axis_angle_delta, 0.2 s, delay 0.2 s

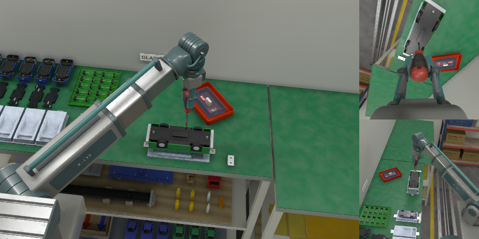R 493 -412 264, 0 0 -100, 87 50 0, 28. Base. Camera -562 -425 1337, 67 2 -74, 9 -99 5

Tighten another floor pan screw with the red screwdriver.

position: 0.0 2.5 0.1; rotation: 0.00 0.00 1.00 52.6; gripper: 2.3
